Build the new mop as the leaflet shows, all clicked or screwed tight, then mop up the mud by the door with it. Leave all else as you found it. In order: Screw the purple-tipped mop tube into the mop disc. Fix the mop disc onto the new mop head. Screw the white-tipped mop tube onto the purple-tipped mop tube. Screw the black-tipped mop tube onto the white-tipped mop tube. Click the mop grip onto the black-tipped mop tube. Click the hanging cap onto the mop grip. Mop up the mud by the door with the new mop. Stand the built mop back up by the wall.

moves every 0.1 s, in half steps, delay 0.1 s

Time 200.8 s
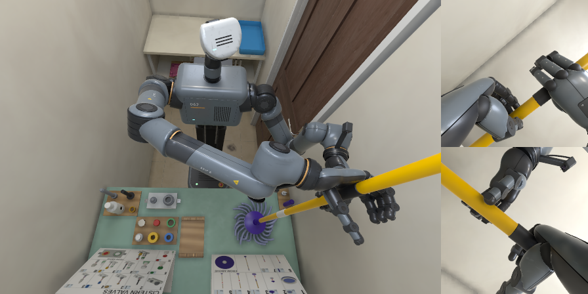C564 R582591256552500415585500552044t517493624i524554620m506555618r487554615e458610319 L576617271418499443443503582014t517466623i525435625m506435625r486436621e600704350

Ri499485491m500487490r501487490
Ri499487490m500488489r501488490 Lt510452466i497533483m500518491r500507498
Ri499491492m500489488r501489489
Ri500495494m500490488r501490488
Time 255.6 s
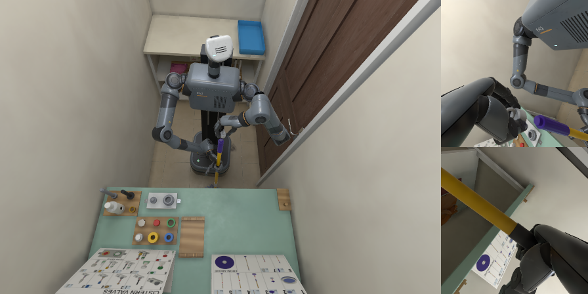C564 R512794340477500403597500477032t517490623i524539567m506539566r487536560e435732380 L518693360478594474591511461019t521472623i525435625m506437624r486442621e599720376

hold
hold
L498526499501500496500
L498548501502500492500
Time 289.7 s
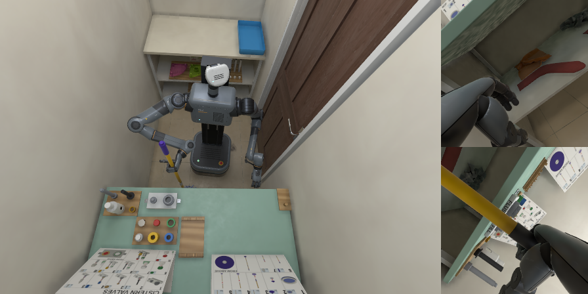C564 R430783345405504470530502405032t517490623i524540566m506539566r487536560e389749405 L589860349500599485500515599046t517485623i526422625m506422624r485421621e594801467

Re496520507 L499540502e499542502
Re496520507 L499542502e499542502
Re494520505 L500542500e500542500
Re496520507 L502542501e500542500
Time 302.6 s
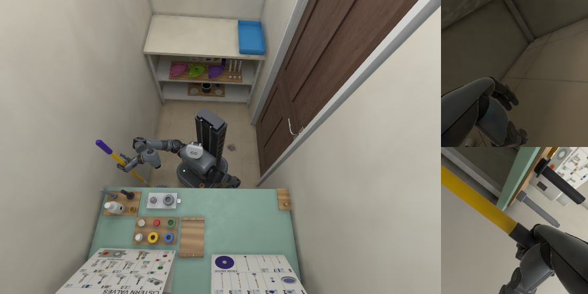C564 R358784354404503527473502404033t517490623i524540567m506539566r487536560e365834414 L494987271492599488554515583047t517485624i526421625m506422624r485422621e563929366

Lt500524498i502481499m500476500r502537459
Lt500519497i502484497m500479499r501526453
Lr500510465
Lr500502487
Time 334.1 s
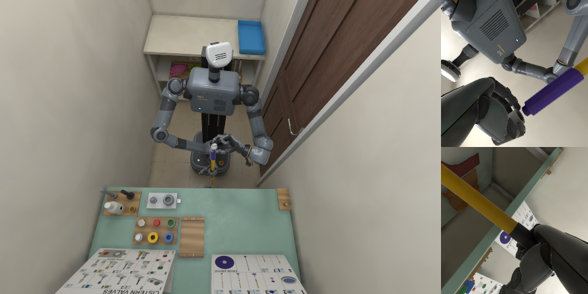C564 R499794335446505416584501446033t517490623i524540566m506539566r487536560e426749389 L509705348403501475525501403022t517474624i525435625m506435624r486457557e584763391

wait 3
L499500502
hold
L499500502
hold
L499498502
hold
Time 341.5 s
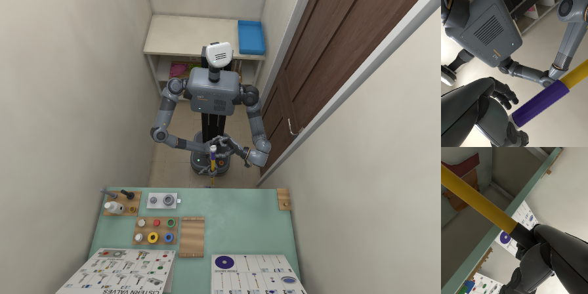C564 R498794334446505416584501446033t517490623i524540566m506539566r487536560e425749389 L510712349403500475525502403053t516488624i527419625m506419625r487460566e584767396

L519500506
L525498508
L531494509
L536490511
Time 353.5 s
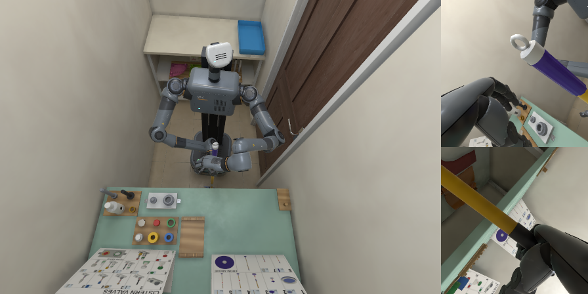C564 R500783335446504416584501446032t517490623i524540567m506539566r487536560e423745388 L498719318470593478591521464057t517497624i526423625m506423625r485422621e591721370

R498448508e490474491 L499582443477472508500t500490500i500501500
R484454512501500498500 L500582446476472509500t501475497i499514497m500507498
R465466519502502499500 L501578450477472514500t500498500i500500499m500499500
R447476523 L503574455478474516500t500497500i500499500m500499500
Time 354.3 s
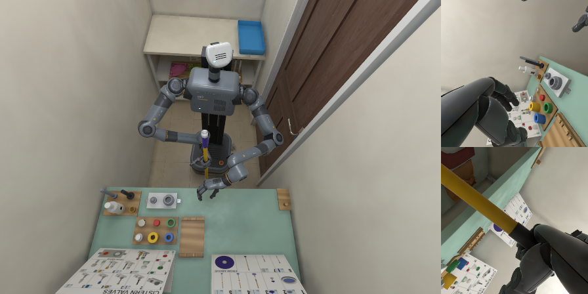C564 R483771343445503417583501445033t517490623i524540567m506539566r487536560e405734394 L500751297470576442594534495043t517483623i526423624m506423625r485422621e598745384

R416498535e436466551 L526548504502476528500
R416498535e439460556 L531544516508478528500
R416496535501504498500e444458558 L537542524513478525500
R416496535e450454562 L541542531516478522500
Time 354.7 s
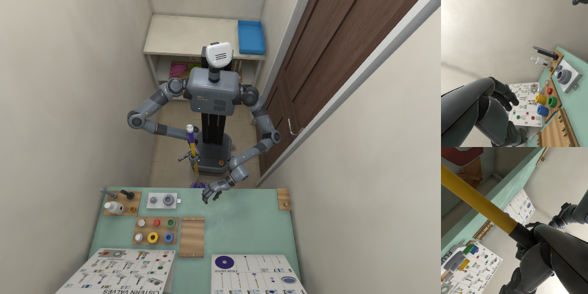C564 R467771350444503417583502444033t517490623i524540566m506539566r487536560e394728403 L505760298465571439586550510044t517483623i526423624m506423625r485422621e600755393

R417498533502504499500e454452569 L542542540521478519500
R417498533e459446573 L545544545524478518500
R416498535501504498500 L547546550525478514500
R416496535 L549548553527476508500
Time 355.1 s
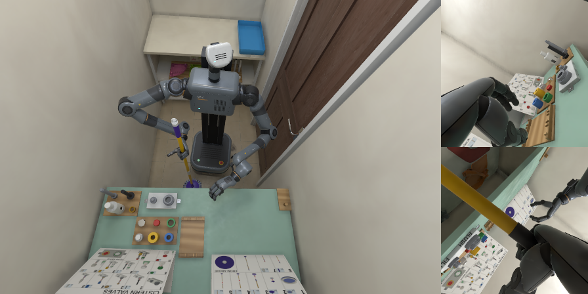C564 R446771358442503419581502442033t517490623i524540567m506539566r487536560e382715422 L516771307464576445573559534044t517483623i526423624m506423625r485422621e601769414

R417496533502504499500 L548546555528476504500
R416498535 L548548556529478502500
R418498535 L549548557529478501500
R419498534501502498500 L549548557528476498500
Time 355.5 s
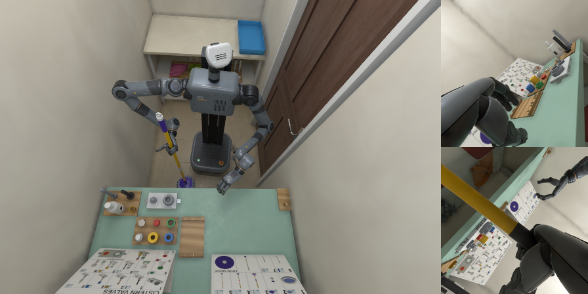C564 R430771364440503420580502440033t517490623i524540566m506539566r487536560e378705436 L525780318469583454564554555044t517483623i526423624m506423625r485422621e600773426

R436498524501504498500 L549548557528476496500
R467500513 L549548559530478492500
L549546557528478490500
R502498499 L548546556528478490500
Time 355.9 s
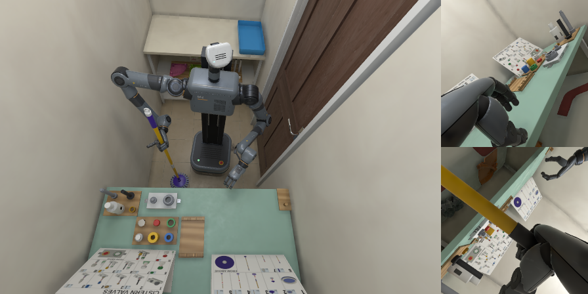C564 R416771370439503421579502439032t517490623i524539566m506539566r487536560e379697449 L537792333480593471552536577044t517483623i526423624m506423625r485422621e598775444

L547544558529480488500
L546540560527480485500
L546538560526480483500e494490540
L544538560526482483500
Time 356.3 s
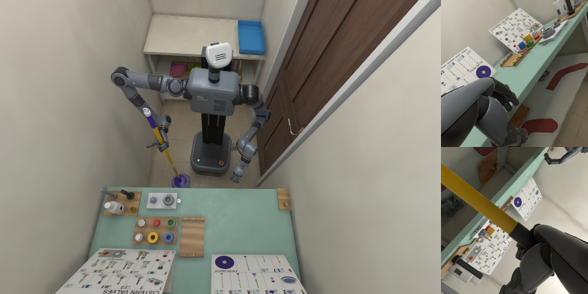C564 R417771370439503421579501439033t517490623i524540566m506539566r487536560e379697448 L548801346492599488541514590044t517483623i526423624m506423625r485422621e598774454

L536530547521486487500
L518516522
L505504504504498499500
hold
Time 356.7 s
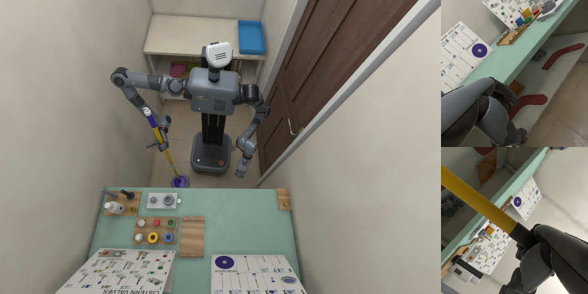C564 R417771370439503421579501439033t517490623i524540566m506539566r487536560e378698448 L554806354500600499534501594044t517483623i526423624m506423625r485422621e598772458

hold
hold
hold
B499500502
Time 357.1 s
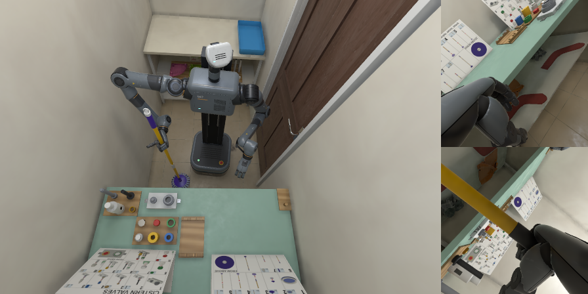C564 R417771370439503421579502439033t517490623i524540566m506539566r487536560e378697448 L554806354500600500534500594044t517483623i526423624m506423625r485422621e598772457

B496500511
B492500525
B487499541
R506496502 L503498505 B482499553
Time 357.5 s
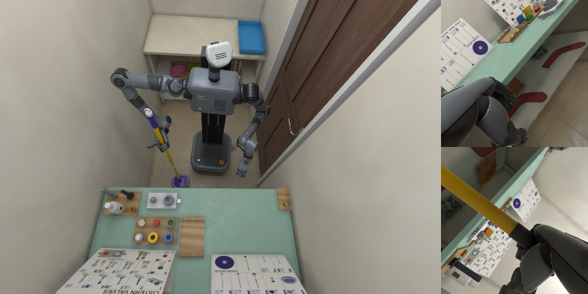C564 R421771368443503418582502443033t517490623i524540566m506539566r487536560e380697443 L559806358500600500530500595044t517483623i526423624m506423625r485422621e598772466

B479499562
L503498503 B477499568
B475498574
B474498575
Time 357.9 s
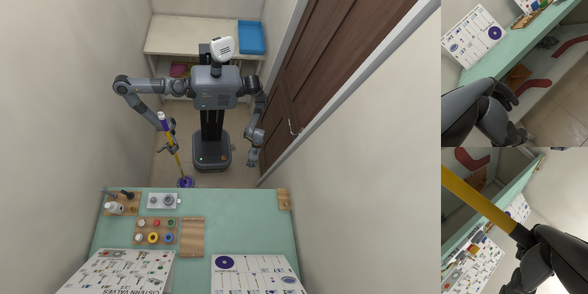C564 R438771363456503410590502456033t517490623i524540566m506539566r487536560e384698432 L575806376500600500514500599044t517483623i526423624m506423625r485422621e597772486

B475498573
B477498566
R500498500 B480499559
B483499548
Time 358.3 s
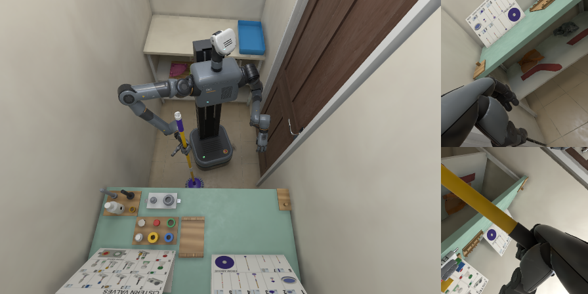C564 R464771361479503402598501479033t517490623i524540567m506539566r487536560e396698413 L594806407499600500490500599044t517483623i526423624m506423625r485422621e587772522

B487499535
L498500499 B492500522
R498498501 B497500509
L499500498 B497500509
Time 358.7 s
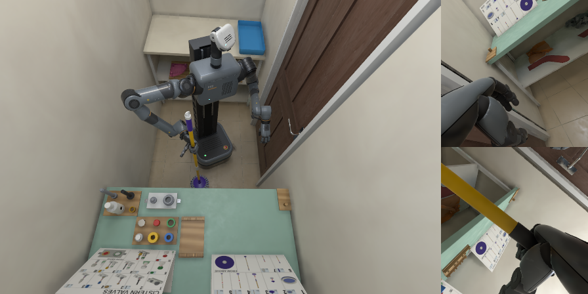C564 R473771363488503401599501488033t517490623i524540566m506539566r487536560e400698409 L598806421500600500481500598044t517483623i526423624m506423625r485422621e583772531

B493500521
B488499538
B484499552
R505494506 L502500507 B480498561
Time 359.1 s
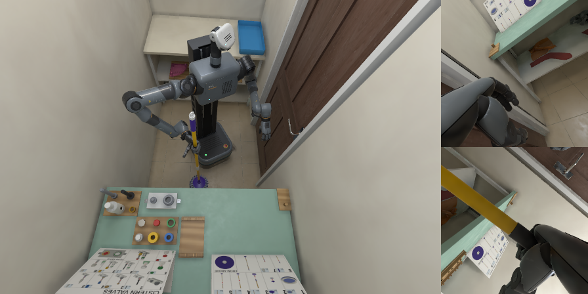C564 R479771363494503400600502494032t517490623i524540566m506539566r487536560e403697407 L601806427500600500475500597044t517483623i526423624m506423625r485422621e579772538

B477498567
R502498501 B475498571
R499498502503500497500 B474498572
B475498571
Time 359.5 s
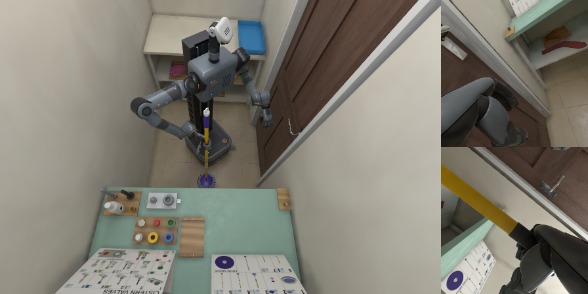C564 R500771369514503401599502514033t517490623i524540566m506539566r487536560e417698396 L606806457499600500456500590044t517483623i526423624m506423625r485422621e563772560

B477498567
B479498560
B482499551
R498500499503500503500 B487499539
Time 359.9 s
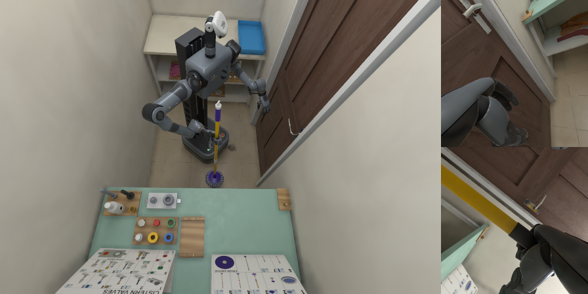C564 R521771382536503407593501536033t517490623i524540567m506539566r487536560e435698388 L604806491500600500437500578044t517483623i526423624m506423625r485422621e537772583

B491499526
L501500498 B496499513
R499498498 L501500496 B497499509
B495499517
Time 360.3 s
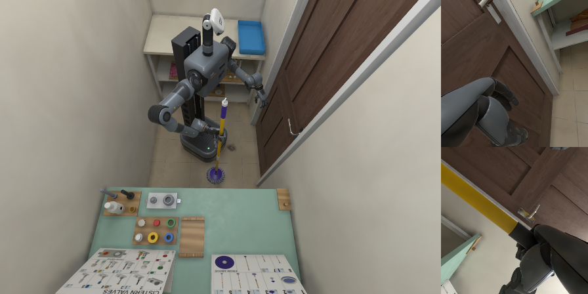C564 R525771386542504409591501542033t517490623i524540566m506539566r487536560e438697388 L602806500500600499432500574044t517483623i526423624m506423625r485422621e531772587

R499498502 B489499534
R500494506 L498498506 B484499548
B480498558
R501496504 B477498564
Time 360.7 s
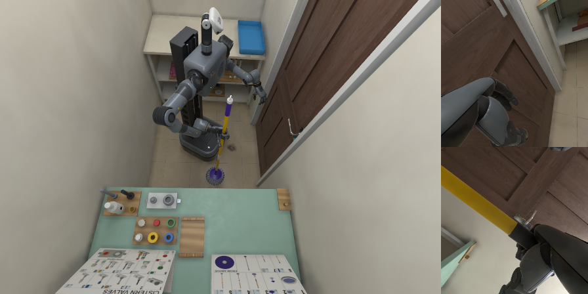C564 R534771393552503415585502552032t517490623i524539566m506539566r487536560e449697386 L598806516500600500425500566044t517483623i526423624m506423625r485422621e515772595

R501498502504500499500 L498500501 B475498568
B474498569
B475498569
R498498501 B476498567
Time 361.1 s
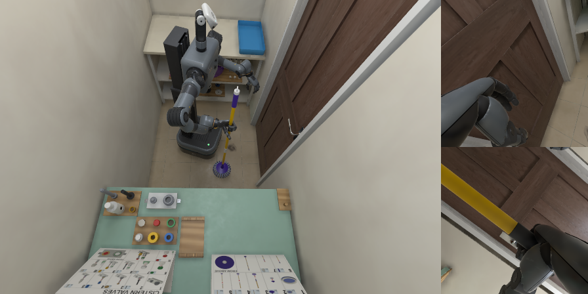C564 R547771409567503426574501567033t517490623i524540567m506539566r487536560e463698385 L586806541500600500414500550044t517483623i526423624m506423625r485422621e492772603

B479498561
B482499552
B486499540
B490499528
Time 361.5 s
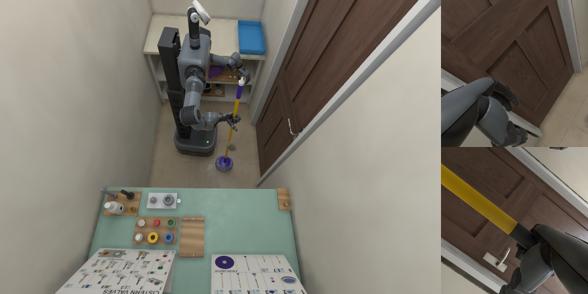C564 R555771427580503440560501580033t517490623i524540567m506539566r487536560e478698388 L569806564500600499406500533044t517483623i526423624m506423625r485422621e466772607

R499498498 B495499515
L502500499
hold
R500498500499500502500
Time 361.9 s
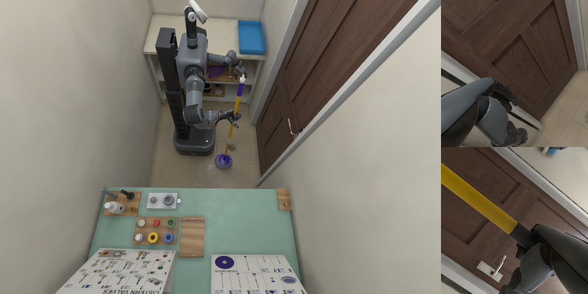C564 R556771432582504444556501583033t517490623i524540566m506539566r487536560e481697389 L564806569500600499404500529044t517483623i526423624m506423625r485422621e459772607

hold
hold
R499498502
hold
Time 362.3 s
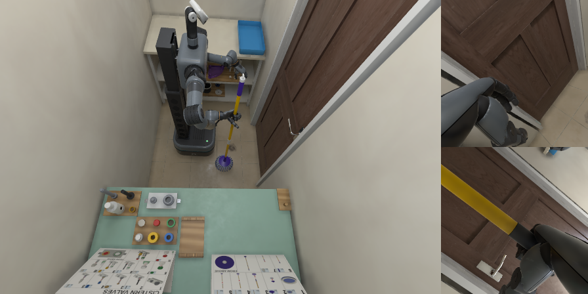C564 R557771432583503444556502583033t517490623i524540566m506539566r487536560e481697389 L564806569500600500404500529044t517483623i526423624m506423625r485422621e459772607

hold
hold
B500500500
hold
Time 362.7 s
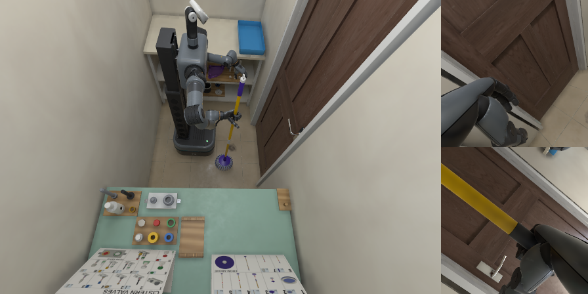C564 R557771432583503444556502583033t517490623i524540566m506539566r487536560e481697389 L564806570500600500404500528044t517483623i526423624m506423625r485422621e459772607

hold
hold
hold
hold
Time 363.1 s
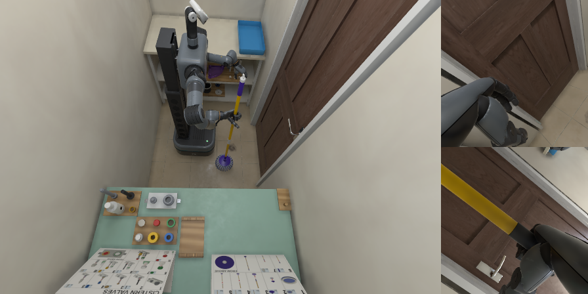C564 R557771432583503444556502583033t517490623i524540566m506539566r487536560e481697389 L564806570500600500404500528044t517483623i526423624m506423625r485422621e459772607

hold
hold
hold
hold
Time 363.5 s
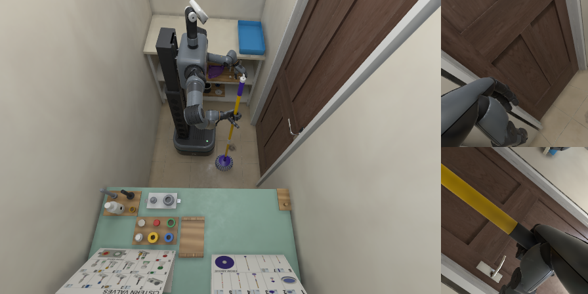C564 R557771432583503444556502583033t517490623i524540566m506539566r487536560e481697389 L564806570500600500404500528044t517483623i526423624m506423625r485422621e459772607

hold
hold
hold
R532498531
R567498560
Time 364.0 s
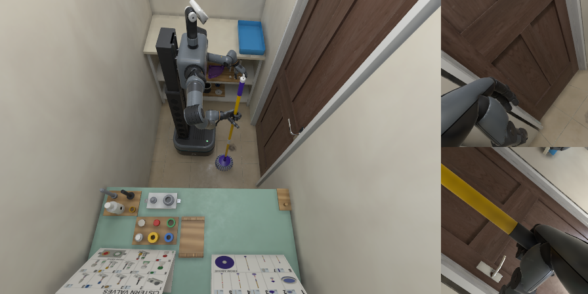C564 R558771432583503444556502583033t517490623i524540566m506539566r487536560e481697389 L564806570500600500404500528044t517483623i526423624m506423625r485422621e459772607

R582498573
R579502570503502503500
R559518554
R536536532
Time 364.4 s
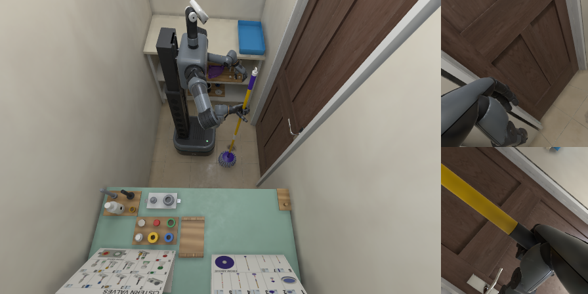C564 R575772447582504443557502582033t517490623i524539566m506539566r487536560e498707390 L565806570500600500404500528044t517483623i526423624m506423625r485422621e459772607

R521552513e544540520
R513562504e538538520
R510564503e530540520
R508560507e524538518
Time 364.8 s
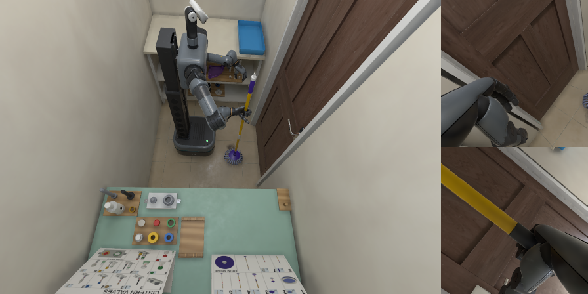C564 R579784449582503443557501582033t517490623i524540567m506539566r487536560e510717395 L564806570500600500404500528044t517483623i526423624m506423625r485422621e459772607

R506544529e528540523
R504528556
R501512578
R500502590
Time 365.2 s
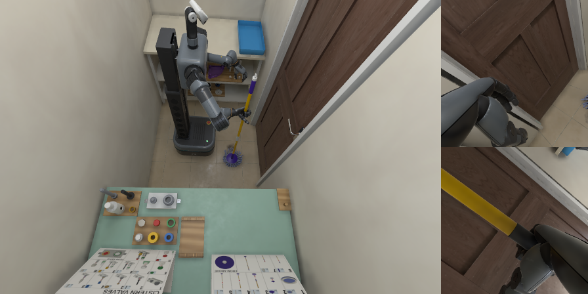C564 R581792460582503443557502582032t517490623i524539567m506539566r487537560e518729402 L564806570500600500404500528044t517483623i526423624m506423625r485422621e459773607

R500500596e539548550
R500500596e541546557
R499498598
R499498598
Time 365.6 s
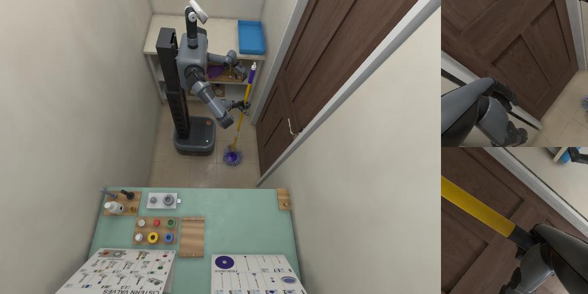C564 R581793480582502443557504582032t517490623i524539567m506539566r487537560e526740414 L564806570500600500404500528044t517483623i526423624m506423625r485422621e459772607

R500496596
R500496594e526540573
R500498594e525534575
R502498595e518532577
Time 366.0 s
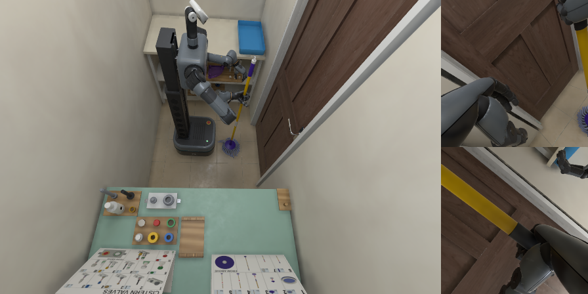C564 R581793498582503443557502582033t517490623i524539566m506539566r487536560e530748425 L564806570500600500404500528044t517483623i526423624m506423625r485422621e459772607

R500498594e514532577
R499496592e510528576
R497496577e503522564
R497496549e500512540
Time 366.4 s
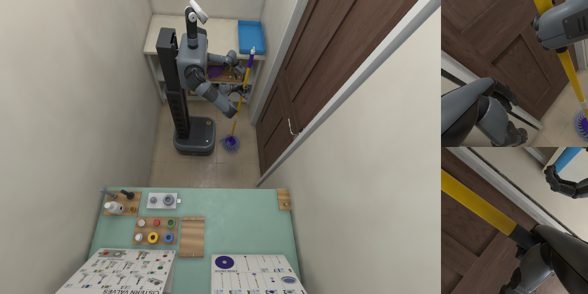C564 R582793518582502443557503582032t517490623i524539567m506539566r487537560e534755443 L564806570500600500404500528044t517483623i526423624m506423625r485422621e459773607

R494498494e499498491
R490498443
R490498411
R490498403
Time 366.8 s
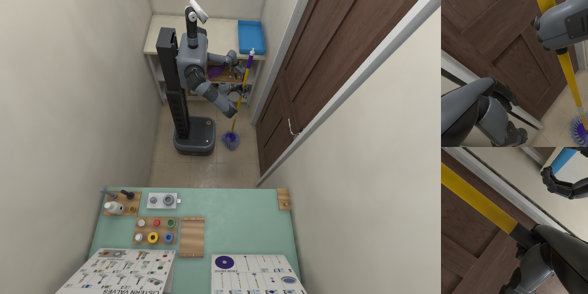C564 R580793515582504443557501582033t517490623i524540566m506539566r487536560e533755443 L564806570500600499404500528044t517483623i526423624m506423625r485422621e459772607

R490498405e487464421
R489498407e486458424
R490498405e479458426
R490498405e472458429
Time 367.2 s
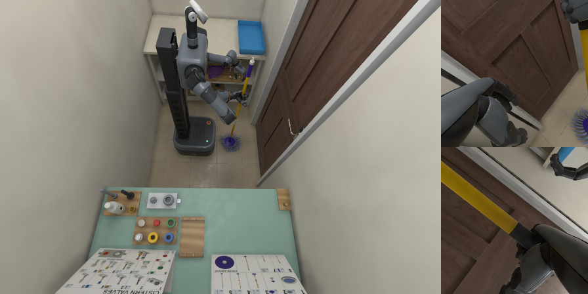C564 R578793491582505444556500583033t517490623i524540566m506539566r487536560e529746421 L564806570500600499404500528044t517483623i526423624m506423625r485422621e459772607

R490498405e469454432
R489498407e467452438
R489498407e462450440
R489498407e460448446
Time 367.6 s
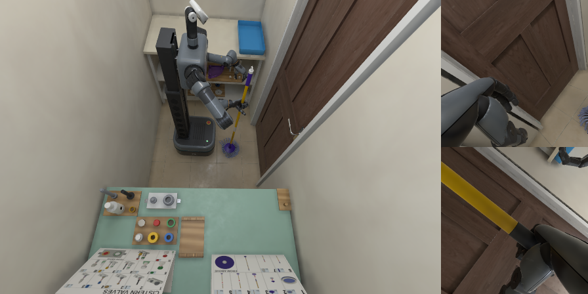C564 R576793473583504444556501583033t517490623i524540566m506539566r487536560e523738410 L564806570500600500404500528044t517483623i526423624m506423625r485422621e459772607

R489498407e457446449
R491496414e460452460
R494498446
hold
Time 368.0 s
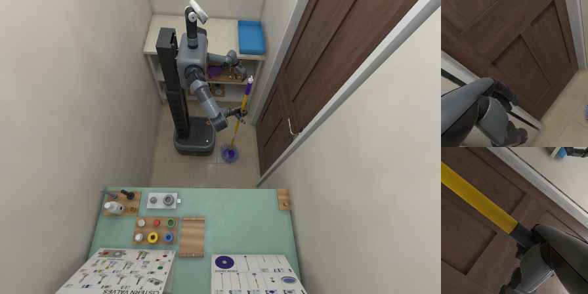C564 R574793454582504443557500582033t517490623i524540566m506539566r487536560e515728400 L564806570500600500404500528044t517483623i526423624m506423625r485422621e459772607

R500498500497500503500
hold
hold
hold
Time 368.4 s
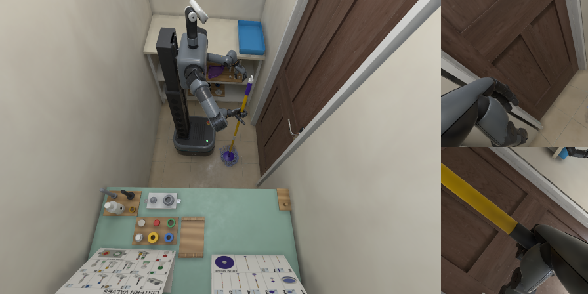C564 R574793454582504444556502583033t517490623i524540566m506539566r487536560e513726398 L564806570500600500404500528044t517483623i526423624m506423625r485422621e459772607

R498498508
R496498520
R497498551
R500498582
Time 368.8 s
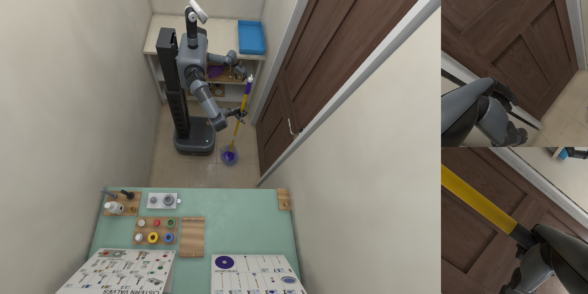C564 R573793459582504443557502582033t517490623i524540567m506539566r487536560e515729401 L564806570500600500404500528044t517483623i526423624m506423625r485422621e459772607

R502498597e541554550
R499498598e543552557
R500498596e538552562
R500498596e531550564
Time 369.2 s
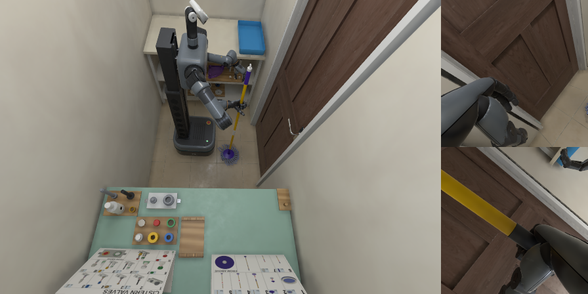C564 R574793479582502443557504582032t517490623i524539567m506539566r487536560e524741413 L564806570500600500404500528044t517483623i526423624m506423625r485422621e459773607

R500498596e527548569
R500498596e524546572
R500498596e521542574
R500496594e516538576
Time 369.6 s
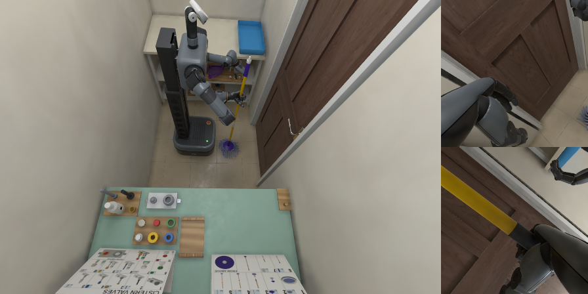C564 R574793497582503443557503582033t517490623i524539567m506539566r487536560e529749424 L564806570500600500404500528044t517483623i526423624m506423625r485422621e459772607

R500498594e511534579
R501498592e507530580
R500498582e504522568
R501496559
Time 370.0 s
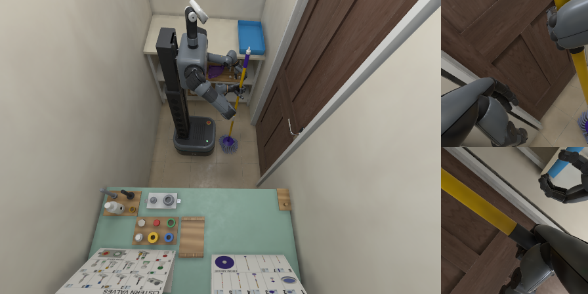C564 R574793519582502443557503582032t517490623i524539567m506539566r487536560e532758445 L564806570500600500404500528044t517483623i526423624m506423625r485422621e459772607

R503496505
R505498451
R507500416
R507498404e496466419
